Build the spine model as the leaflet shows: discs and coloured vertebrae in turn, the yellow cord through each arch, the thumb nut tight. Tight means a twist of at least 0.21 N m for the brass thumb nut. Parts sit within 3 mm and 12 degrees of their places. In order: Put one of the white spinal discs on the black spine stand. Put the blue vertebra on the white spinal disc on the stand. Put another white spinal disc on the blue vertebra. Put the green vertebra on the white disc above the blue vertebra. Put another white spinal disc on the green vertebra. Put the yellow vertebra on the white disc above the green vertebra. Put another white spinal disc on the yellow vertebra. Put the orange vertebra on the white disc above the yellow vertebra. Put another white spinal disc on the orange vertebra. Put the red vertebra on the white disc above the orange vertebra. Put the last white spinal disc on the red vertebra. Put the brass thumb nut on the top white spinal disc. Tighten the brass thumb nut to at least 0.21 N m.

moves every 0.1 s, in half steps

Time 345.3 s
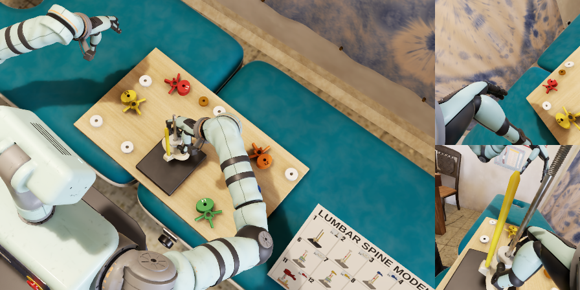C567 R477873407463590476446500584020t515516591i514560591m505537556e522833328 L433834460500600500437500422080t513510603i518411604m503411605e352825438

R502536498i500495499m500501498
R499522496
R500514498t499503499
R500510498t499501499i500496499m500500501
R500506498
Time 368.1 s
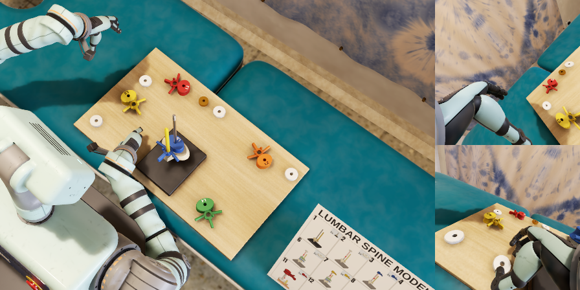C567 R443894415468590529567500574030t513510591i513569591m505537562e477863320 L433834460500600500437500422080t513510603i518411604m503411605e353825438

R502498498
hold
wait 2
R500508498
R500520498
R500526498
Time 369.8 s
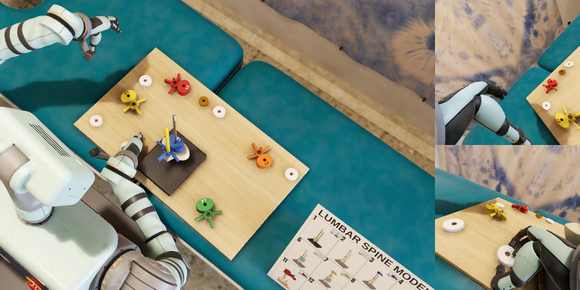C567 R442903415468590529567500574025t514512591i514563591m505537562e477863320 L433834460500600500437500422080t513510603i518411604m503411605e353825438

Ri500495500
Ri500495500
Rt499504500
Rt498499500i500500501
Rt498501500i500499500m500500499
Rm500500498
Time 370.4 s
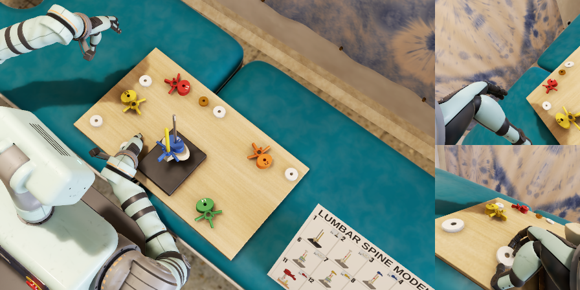C567 R443903416468590530567499574022t515514590i514560591m505537561e477863320 L433834460500600500437500422080t513510603i518411604m503411605e353825438

Rm500500497
Ri500498500
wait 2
R500500498
R500498498
R502490498
R502482498e505498505
R502466498500498500500t500502500m500500499e507498505
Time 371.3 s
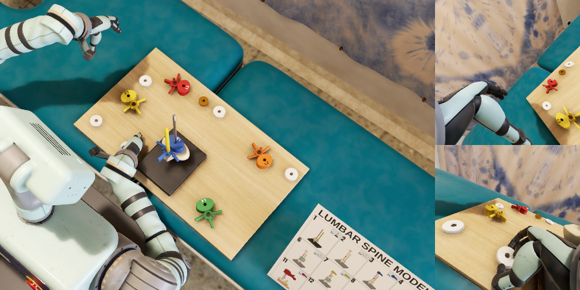C567 R443901416468590529567500574021t513514591i514560591m505537559e477863320 L433834460500600500437500422080t513510603i518411604m503411605e353825438

R501450496500496500500e506498501
R504432491500490500500e512498500
R506414489500484500500e519496502
R509404486500478500500e526492509
R513398485500472500500e538486517
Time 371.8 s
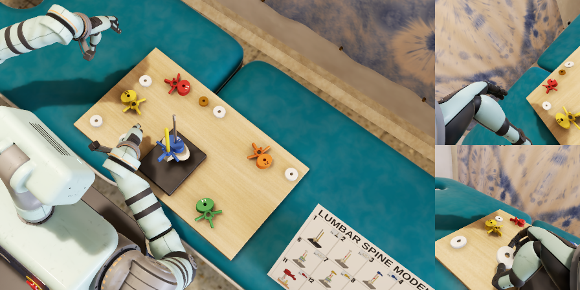C567 R444882414465590525558500582021t514515591i514561592m505537558e482862320 L433834460500600500437500422080t513510603i518411604m503411605e353825438

R516396487500470500500e566470536
R516396489500466500500e592448553
R521396492498464500500e588442552
R525396493498462500500e570442545
R527398494498456500500
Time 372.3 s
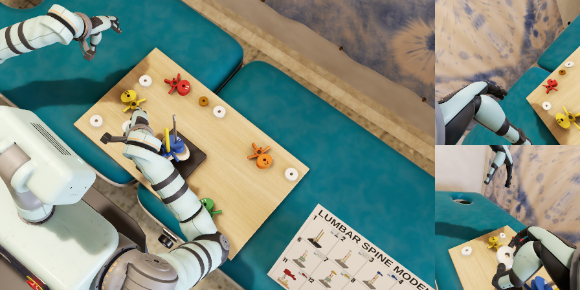C567 R449854411459590513529500596021t514515591i514561592m505537558e502850331 L433834460500600500437500422080t513510603i518411604m503411605e352825438

R534400495498452500500
R546404495500448500500
R556412497500444500500
R569428496498440502500e549438513
R576444495498438502500e536450507
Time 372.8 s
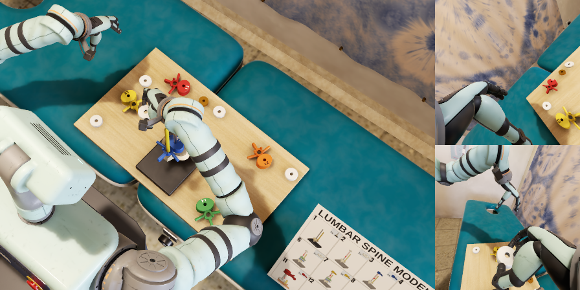C567 R462831409459591491479501598021t514515591i514561592m505537558e518831338 L433834460500600500437500422080t513510603i518411604m503411605e352825438

R572464494500446502500e525460505
R562484494500458502500e517472503
R544502493500472502500
R523510493500484500500
R509510496
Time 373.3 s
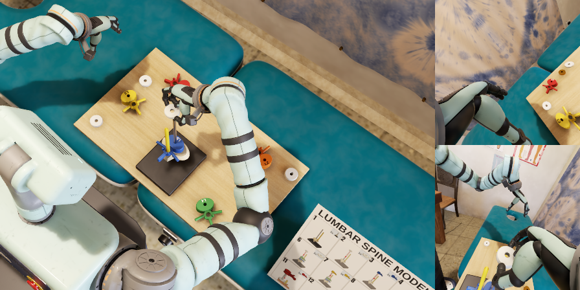C567 R477828408463590477446500584021t514515591i514561592m505537558e523825338 L433834460500600500437500422080t513510603i518411604m503411605e352825438

R504508497
hold
hold
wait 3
R500500498t501501499i500497499
R499504496
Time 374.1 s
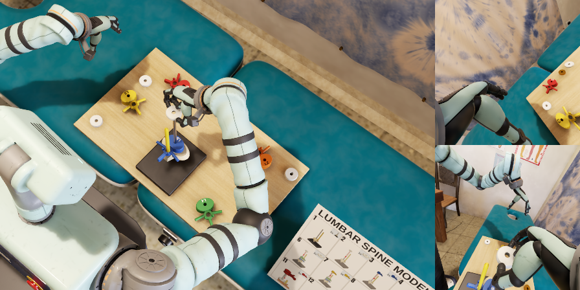C567 R477830408464590477446500584021t514515591i514561592m505537558e522826337 L433834460500600500437500422080t513510603i518411604m503411605e352825438

R499504496m500500499
R500504498
R500504498
R501504496
R501504496
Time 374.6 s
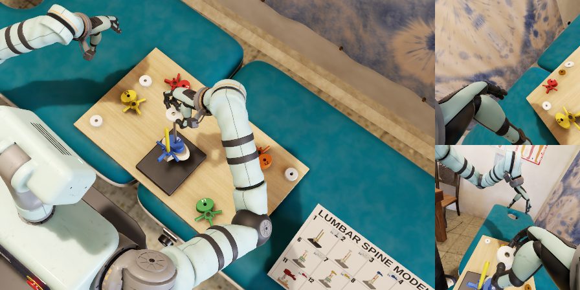C567 R477832408464590477446500584021t515515590i514560591m505537557e522827337 L433834460500600500437500422080t513510603i518411604m503411605e352825438

R500506498
R500510498
R499512496
R499518496
R500528498
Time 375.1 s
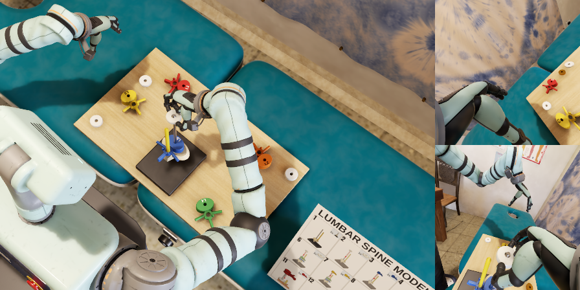C567 R477836408464590477446500584021t515515590i514560591m505537557e521830336 L433834460500600500437500422080t513510603i518411604m503411605e352825438

R500536498
R502542498e480530492
R500550498
R499558496
R499564496
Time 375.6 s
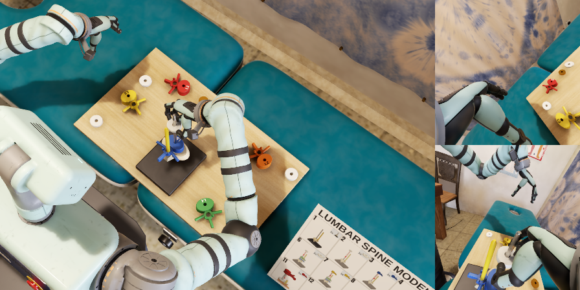C567 R477849408463590477446500584021t515515590i514560591m505537557e516838332 L433834460500600500437500422080t513510603i518411604m503411605e352825438

R500566498
R500568498e469534490
R500566498e469532490
R502550498t500502499i500497499m500500499e478522492
R499534496i500496499
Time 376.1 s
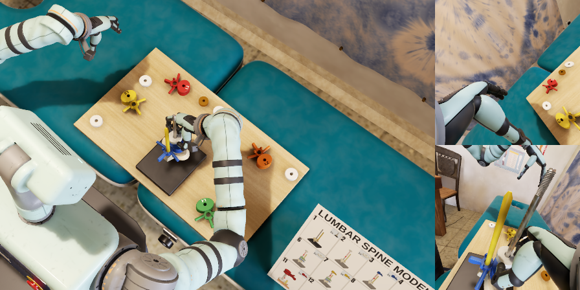C567 R477867408463590477446500584020t515515590i514560591m505537557e509846329 L433834460500600500437500422080t513510603i518411604m503411605e352825438

R499522496
R500514498t500501500
R500508498
R500506498
R500504498m500500501
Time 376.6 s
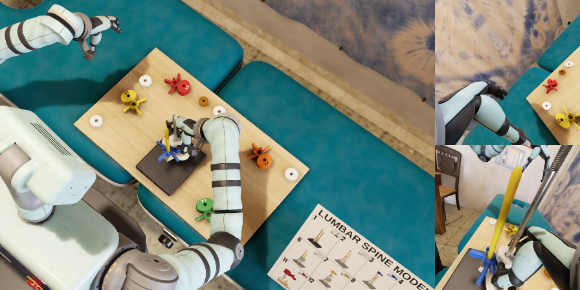C567 R477872408464590477446500584020t515516591i514560591m505537556e507848328 L433834460500600500437500422080t513510603i518411604m503411605e352825438

R500502498
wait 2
Ri500498500
Rt500501500i500499500
Rt500499500i500501500
Rt500498500i500501500
Rt500497500i500502500
Rt499497500i500503500
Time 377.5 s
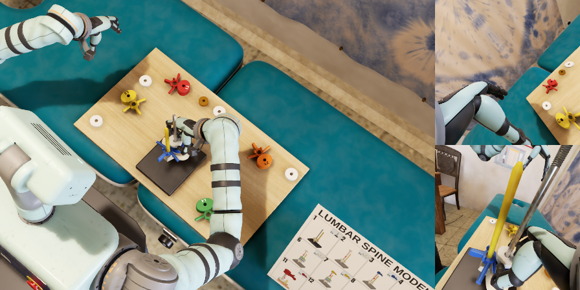C567 R477873408464590477446500584023t515514591i514562591m505537557e507848328 L433834460500600500437500422080t513510603i518411604m503411605e352825438

Rt500496500i500504500
Rt499496500i499504500
Rt499497500i499504500
Ri499501500
R502498498t498496500i499503500m500500501
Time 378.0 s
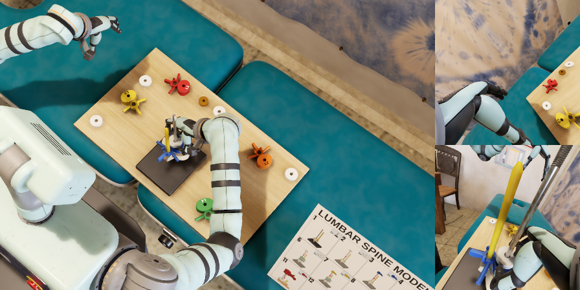C567 R477873408464590477446500584029t515510591i513567591m505537557e507848328 L433834460500600500437500422080t513510603i518411604m503411605e352825438

R509492502t498496500m500500503
R518486509t498498500i500502500m500500504
R530476516t499502500i500501500
R539470523m500500502
R539472523
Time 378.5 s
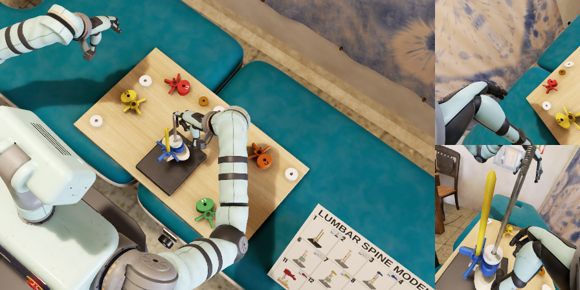C567 R483869412464590477446500584032t512508591i513569591m505537561e510843332 L433834460500600500437500422080t513510603i518411604m503411605e352825438

R532476516m500500501
R516484509
hold
hold
hold
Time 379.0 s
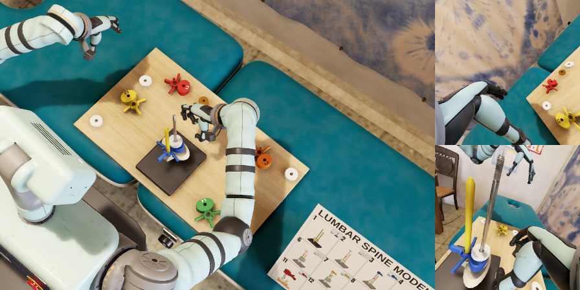C567 R488866414464590477446500584031t512509591i513569591m505537562e512840335 L433834460500600500437500422080t513510603i518411604m503411605e352825438

Rt501500500i500501501
Rt501497506i499505508
Rt502490511i499513512
Rt501484512i500516511
Rt499484506
Rt499489502i501506501
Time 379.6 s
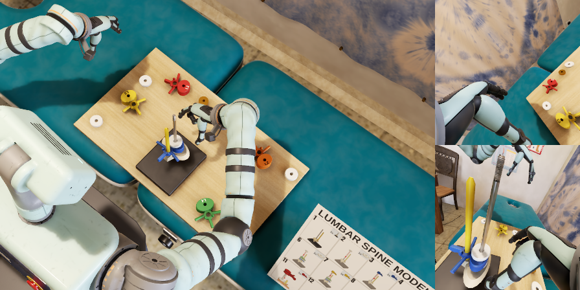C567 R488866414464590477446500584055t514494604i512587604m505537562e512840335 L433834460500600500437500422080t513510603i518411604m503411605e352825438

Ri501502499
hold
hold
hold
hold
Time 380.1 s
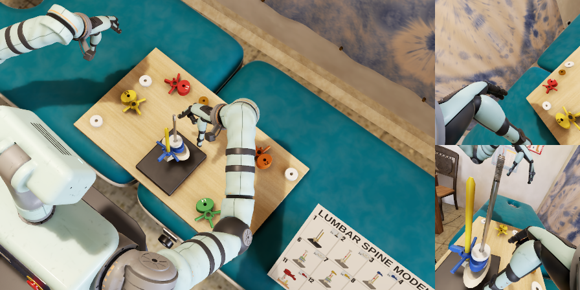C567 R488866414464590477446500584059t513490603i513585605m505537562e512840335 L433834460500600500437500422080t513510603i518411604m503411605e352825438

R513500493500496500500t500509501i500495500
R526506487500492500500i500490500
R542512473500484500500t500508501
R557518460500474500500t500506500
R562524443500462500500t500505500
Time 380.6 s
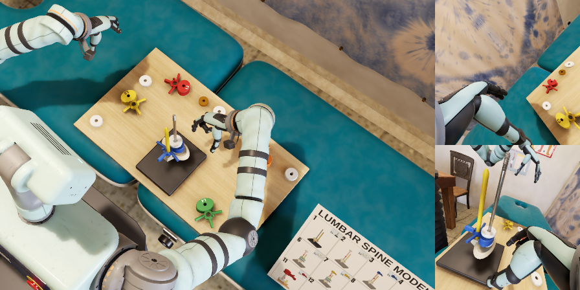C567 R499870408468590471433500575043t513500604i513575605m505537562e515838334 L433834460500600500437500422080t513510603i518411604m503411605e352825438

R555530428500452500500t500506500i500497500
R534534418500444498500t500503500i499500500e510496490
R514536409500438498500e505504485
R492538408498432500500i500501500e502508481
R476540413498432500500
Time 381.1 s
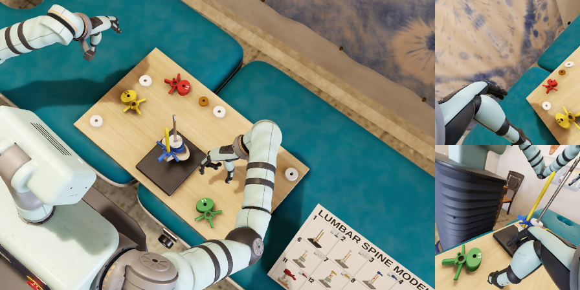C567 R504881384488590459404500527039t513504604i512575605m505537562e518838328 L433834460500600500437500422080t513510603i518411604m503411605e352825438

R471540424498438498500
R469536439498446498500e502504489
R475526458498460500500
R483516475498476500500
R489508488498488500500
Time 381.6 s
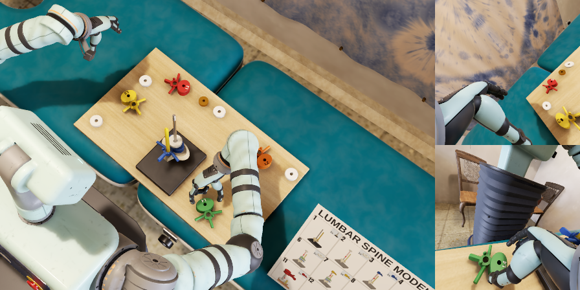C567 R499888372505590457401500489039t513504604i513575605m505537562e518840325 L433834460500600500437500422080t513510603i518411604m503411605e352825438

hold
R499498496500500500500
hold
hold
hold
R500508498
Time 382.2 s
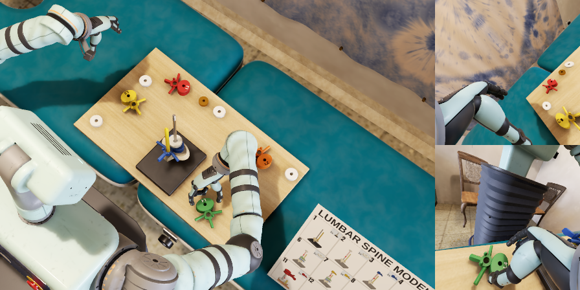C567 R498889372505590457401500489039t513504604i513575605m505537562e518840325 L433834460500600500437500422080t513510603i518411604m503411605e352825438

R500520498
R500526498
R500526498t500502500i500497500
R500520498t500503500i500496500
R498514498t500508500i500492500m500500498
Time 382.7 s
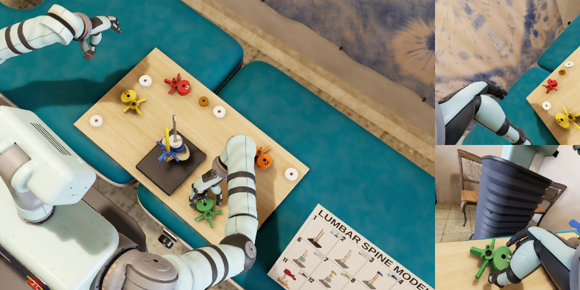C567 R499896372505590456401500489037t513505604i513572605m505537562e514843326 L433834460500600500437500422080t513510603i518411604m503411605e352825438

R500508498t499500500i500499500m500500501
R500502498t499500500m500500501
Rm500500501
R500498498
Rt500502500i500497500
Rt501505500i500495500
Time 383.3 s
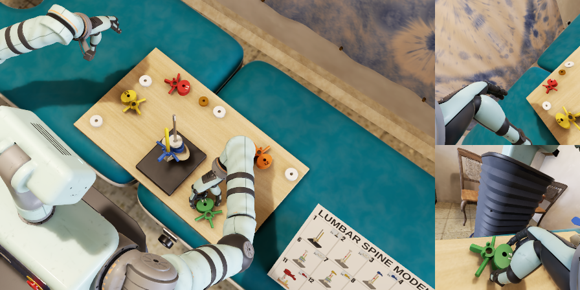C567 R499897372505590457401500489033t512508604i513570605m505537562e513844326 L433834460500600500437500422080t513510603i518411604m503411605e352825438

Ri500495500
Rt500505500i500495500
Rt500500499i500499500
Rt500504500i500495500m500500499
Rt501508499i501491499m500500497
Rt501511499i501489498
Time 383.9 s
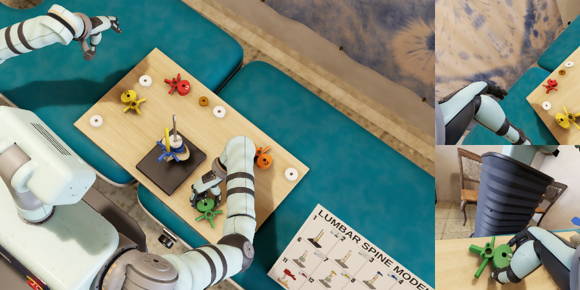C567 R498897372505590457401500489028t513511604i513566605m505537561e513844326 L433834460500600500437500422080t513510603i518411604m503411605e352825438

Ri501490499m500500497
Rt501513499i501489499m500500497
hold
Rm500500497
Rt500511499i501488498
hold
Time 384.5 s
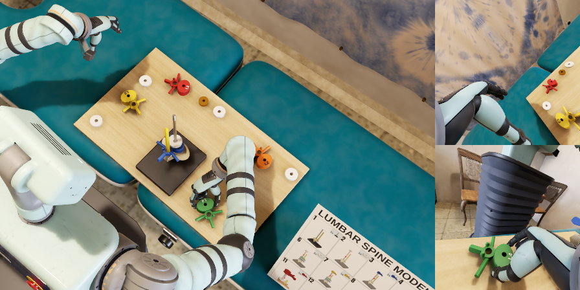C567 R499897372505590457401500489027t513512605i513566606m505537556e513844326 L433834460500600500437500422080t513510603i518411604m503411605e352825438

R500494498m500500498
R500490498
R500480498
R498466500500502500500m500501498
R495444505500508500500
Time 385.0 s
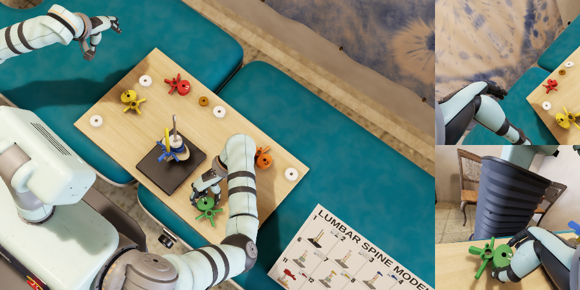C567 R498893372505590457401501489027t512511605i513565605m505537554e516842325 L433834460500600500437500422080t513510603i518411604m503411605e352825438

R490424510500514500500
R485410517498520500500e531466502
R482402524498526500500e528464507
R481398526498530502500e528460509
R483396526498530502500e526458509
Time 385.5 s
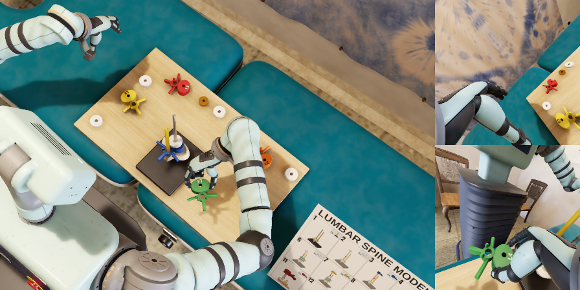C567 R494869378497590456400501510028t512511605i513565605m505538553e524833325 L433834460500600500437500422080t513510603i518411604m503411605e352825438

R481394528498530502500e525458511
R482396530498532500500e521456514
R482398530498534500500e519456514
R482396532498534502500t502512498e516456517
R481400536498536502500e512458520
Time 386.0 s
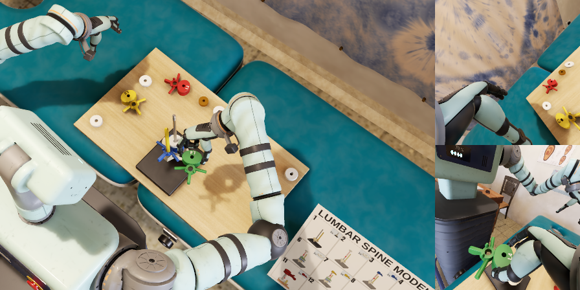C567 R489841387484589458408501539028t512511605i513565605m505538553e530820329 L433834460500600500437500422080t513510603i518411604m503411605e352825438

R480404541498540502500e509460523
R475414550500544502500
R473430557500548502500
R471458559498546502500
R474482554500538500500
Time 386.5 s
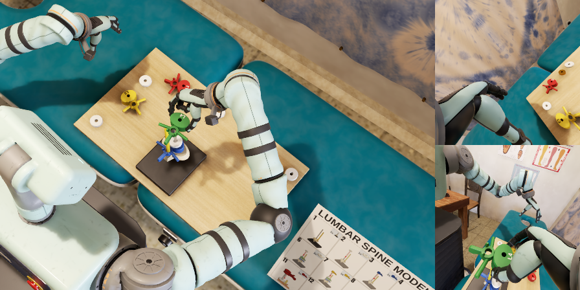C567 R481821402467588467432502573028t513511604i513565605m505538553e531811336 L433834460500600500437500422080t513510603i518411604m503411605e352825438

R481504538500526500500
R490518520502516502500
R497516507502508500500
R500508498
R499504496
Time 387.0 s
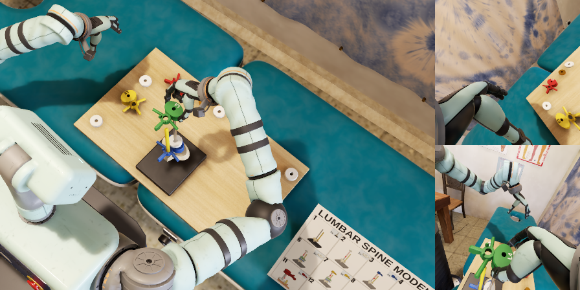C567 R479824408463588472442502582028t513511604i513565605m505538553e529814338 L433834460500600500437500422080t513510603i518411604m503411605e352825438

hold
hold
hold
hold
R499500496500498502500
R501504496501498504500
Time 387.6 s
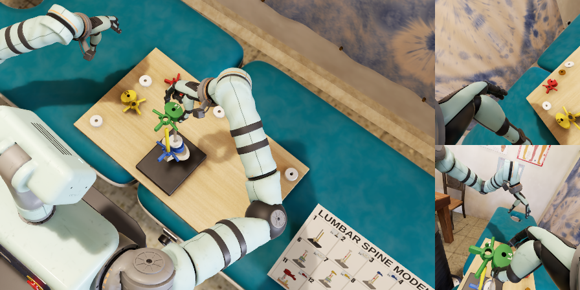C567 R478825408463588472442501581028t513511604i513565605m505538553e529814338 L433834460500600500437500422080t513510603i518411604m503411605e352825438

R502504498
R500504498
R500504498
R499504496
R499504496
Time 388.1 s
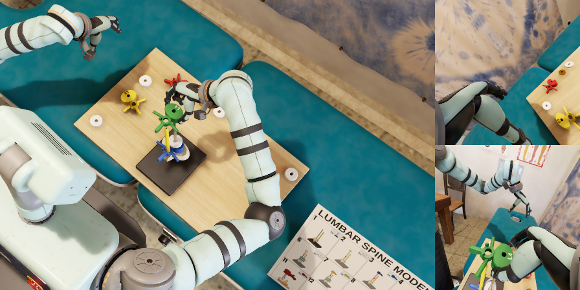C567 R478827408462588472442500581028t513511604i513565605m505538553e528816337 L433834460500600500437500422080t513510603i518411604m503411605e352825438

R500506498
R502508498
R501512496
R499520496t500512499e489522498
R500524498
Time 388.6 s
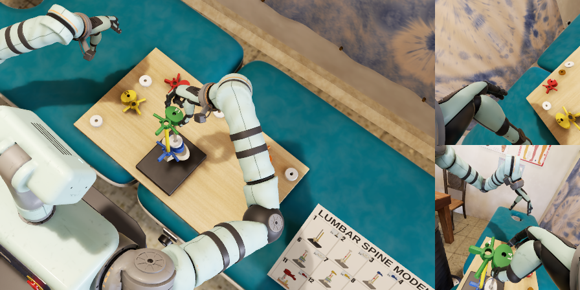C567 R479831408462588472442500581028t513511604i513565605m505538553e527819337 L433834460500600500437500422080t513510603i518411604m503411605e352825438

R500520498
R499514496
R499512496
R500512498
R500510498
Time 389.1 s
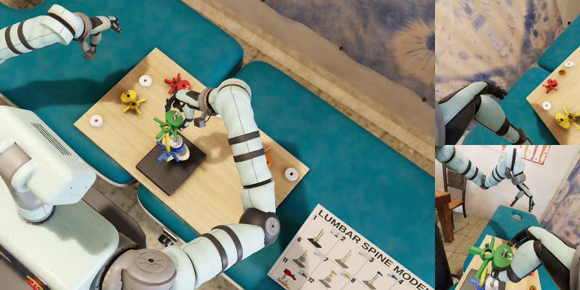C567 R478836408462588472442501581028t512511604i513565605m505538553e526822336 L433834460500600500437500422080t513510603i518411604m503411605e352825438

R500510498
R500518498
R500526498
R499532496
R499538496
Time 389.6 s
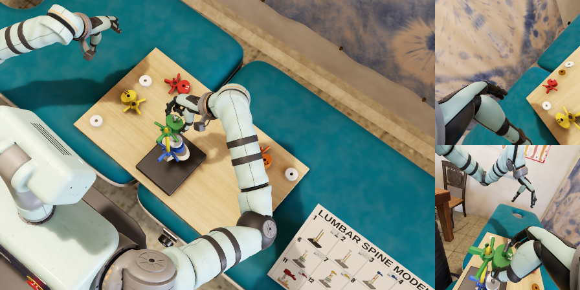C567 R478843408462588472442500581028t512511604i513565605m505538553e524826334 L433834460500600500437500422080t513510603i518411604m503411605e352825438

R502548498502500500500
R502554498
R500558498
R500558498500500500500
R502544498
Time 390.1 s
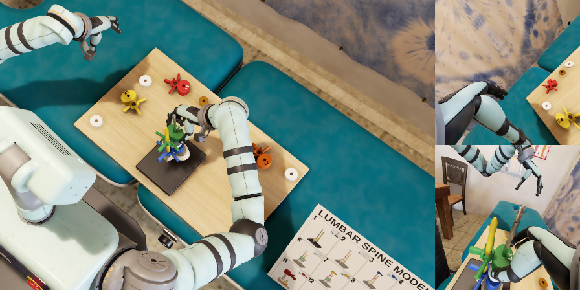C567 R479858408461588472441500581028t512511605i513565605m505538553e520834332 L433834460500600500437500422080t513510603i518411604m503411605e352825438

R499530496
R499518496
R502512498
R502508498
R500506498
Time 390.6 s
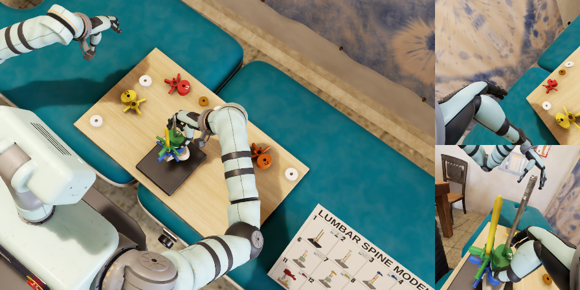C567 R479865408461588472441500581027t512512605i513566605m505538553e518837331 L433834460500600500437500422080t513510603i518411604m503411605e352825438

R500504498
Re492506502
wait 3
Rt501509499i501491499
Rt500503500i500497500
Rt500499500i500501500
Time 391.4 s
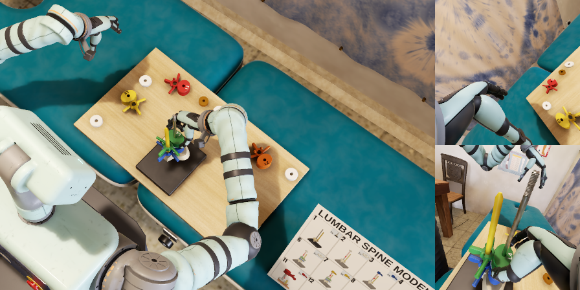C567 R479865408461588472441500581030t513510605i513567605m505538553e517838331 L433834460500600500437500422080t513510603i518411604m503411605e352825438

Rt500499500i500501500
Rt500498500i500502500
Rt500498500i500502500
Rt500497500i500503500
Rt500498500m500500501
Rt500498500i500503500m500499505
R507492503t500496500i500505500m500498506
R516484511m500499506
R530476518m500500505
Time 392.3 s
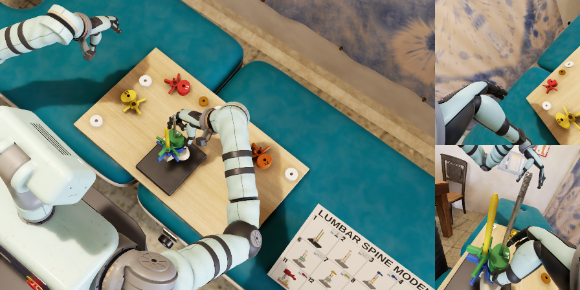C567 R480864410461588472441500581037t513505605i513574606m505536558e517836332 L433834460500600500437500422080t513510603i518411604m503411605e352825438

R540472525
R537472523m500500503
R528476519
R516486509m500500501
R504492501
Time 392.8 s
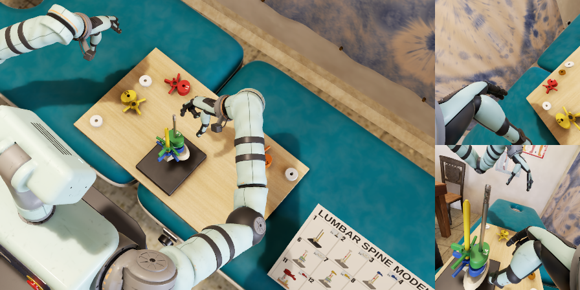C567 R489859415461588472441500581039t513504605i513575605m505536562e519830338 L433834460500600500437500422080t513510603i518411604m503411605e352825438

hold
hold
hold
Li499500500m500506500
Li498500500m500528495
Li496500500m501547477
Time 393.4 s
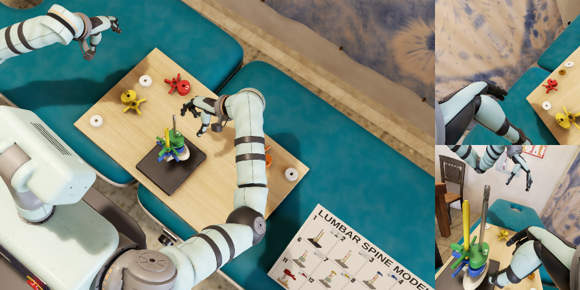C567 R489858416461588472441500581039t513504605i513575605m505536563e519830338 L433834460500600500437500422080t513510603i517411604m503419605e352825438

Li496500500m501544463
Lm503526466
hold
Lm500502493
Lm500501495
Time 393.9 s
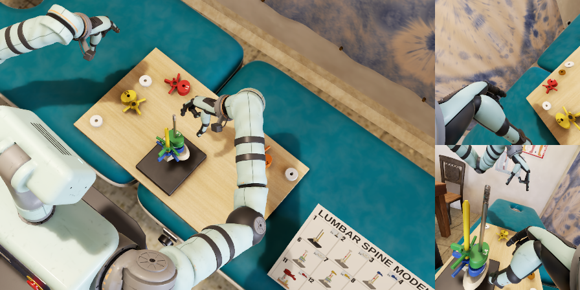C567 R489859415461588472441500581039t513504605i513575605m505536563e519830338 L433834460500600500437500422060t513511603i513412604m505463566e352825438

R499496496 L499498496t500498501i500503501m500500496
R502490489 L496506493500500498500t500492501i500508499
R506482480 L495518487497498496500t500489498i500512494
R511470465 L490536480495494493500t500488494i500512489
R517456452 L486552472492494489500i500510487
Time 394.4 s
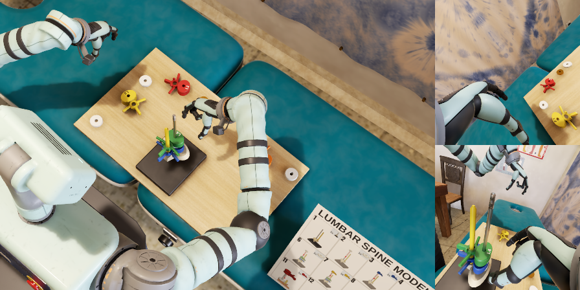C567 R490855412462588472442500581039t513504605i513575605m505536563e522829334 L432839458503600497439500421043t512501602i513426600m505463563e350829434

R520446437 L482568463489492486500i499503494
R523442424 L479580457489490484500t497502492i500503496
R526446415 L477588458488490482500e461570410
R527452413 L480588459488492482500t499501487
R527460409 L480590461491492484500t499499493
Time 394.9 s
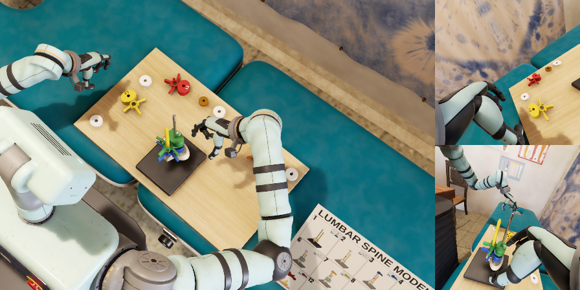C567 R497841391462589473442500581039t513504605i513575605m505536563e533824316 L427862447519597487445500416033t513493596i513432592m505463562e339845413

R524468405e520482418 L480590463491490484500t500497495
R520472404e514484416 L480590463491490484500t500497501i500503499m500500499
R518476405e511478412 L480588463493492485500t499500500i500499500m501500500
R514478416e507476421 L481580467493494487500t500499499i500499500m500500501
R508478429e503476436 L485566475494494489500m500500501
